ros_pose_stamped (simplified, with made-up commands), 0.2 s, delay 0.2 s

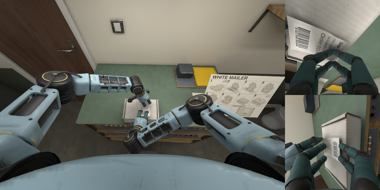R 354 -9 961, 79 -22 -58, -58 6 -81, 30, tips 19 -23 131, 19 23 131, -19 23 132, -19 -23 131. L 460 -23 943, 8 -27 -96, 92 40 -3, 0, tips 18 7 127, 19 -4 128, -19 -5 129, -19 6 129. Base. Head 0 58. Camera 120 1 1573, 53 0 -85, 0 -100 0
right_pose: {position: {x: 0.3540, y: -0.0093, z: 0.9611}, orientation: {x: -0.569, y: 0.681, z: -0.380, w: 0.260}}
right_gripper: {position: 0.0296}
right_thumb: {thumb_x: 0.0185, thumb_y: -0.0228, thumb_z: 0.1314}
right_index: {index_x: 0.0186, index_y: 0.0230, index_z: 0.1312}
right_middle: {middle_x: -0.0186, middle_y: 0.0227, middle_z: 0.1316}
right_ring: {ring_x: -0.0186, ring_y: -0.0232, ring_z: 0.1315}
left_pose: {position: {x: 0.4599, y: -0.0234, z: 0.9428}, orientation: {x: 0.540, y: 0.829, z: -0.092, w: 0.109}}
left_gripper: {position: 0.0000}
left_thumb: {thumb_x: 0.0180, thumb_y: 0.0070, thumb_z: 0.1274}
left_index: {index_x: 0.0186, index_y: -0.0039, index_z: 0.1279}
left_middle: {middle_x: -0.0186, middle_y: -0.0055, middle_z: 0.1293}
left_ring: {ring_x: -0.0186, ring_y: 0.0055, ring_z: 0.1292}
base: {forward: 0.0000, left: 0.0000, turn_left: 0.000}
head: {pan: 0.001, tilt: 1.013}

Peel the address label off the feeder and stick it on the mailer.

right_pose: {position: {x: 0.3381, y: -0.0397, z: 0.9807}, orientation: {x: -0.564, y: 0.686, z: -0.381, w: 0.257}}
right_gripper: {position: 0.0295}
right_thumb: {thumb_x: 0.0185, thumb_y: -0.0228, thumb_z: 0.1315}
right_index: {index_x: 0.0186, index_y: 0.0232, index_z: 0.1311}
right_middle: {middle_x: -0.0186, middle_y: 0.0226, middle_z: 0.1317}
right_ring: {ring_x: -0.0186, ring_y: -0.0231, ring_z: 0.1315}
left_pose: {position: {x: 0.4512, y: -0.0232, z: 0.9422}, orientation: {x: 0.539, y: 0.830, z: -0.098, w: 0.109}}
left_gripper: {position: 0.0004}
left_thumb: {thumb_x: 0.0190, thumb_y: 0.0011, thumb_z: 0.1263}
left_index: {index_x: 0.0186, index_y: 0.0061, index_z: 0.1229}
left_middle: {middle_x: -0.0186, middle_y: 0.0065, middle_z: 0.1233}
left_ring: {ring_x: -0.0186, ring_y: -0.0065, ring_z: 0.1232}
head: {pan: 0.002, tilt: 1.013}
